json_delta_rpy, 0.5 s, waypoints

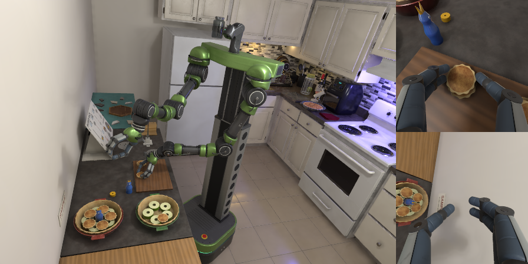R 865 49 1281, 88 1 -48, 48 -6 87, 26, tips 0 -22 145, 12 21 147, -12 21 146. L 557 -163 895, 71 -3 -71, -17 -98 -13, 50, tips 0 34 146, 12 -31 147, -12 -36 147. Camera 1327 875 1916, -68 -56 -47, -68 72 13

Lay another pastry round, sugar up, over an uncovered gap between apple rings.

{"right": {"position": {"x": -0.1, "y": 0.0, "z": 0.2}, "thumb": {"thumb_x": 0.0, "thumb_y": -0.5, "thumb_z": 0.1}, "index": {"index_x": 0.0, "index_y": 0.6, "index_z": -0.2}, "middle": {"middle_x": 0.0, "middle_y": 0.1, "middle_z": -0.2}}, "left": {"position": {"x": 2.2, "y": 12.1, "z": 23.8}, "rotation": {"roll": -0.4, "pitch": 0.2, "yaw": -1.5}, "grip": 0.27, "thumb": {"thumb_x": 0.0, "thumb_y": -3.0, "thumb_z": -0.4}, "index": {"index_x": 0.0, "index_y": -0.3, "index_z": 0.0}, "middle": {"middle_x": 0.0, "middle_y": 4.2, "middle_z": -0.1}}}
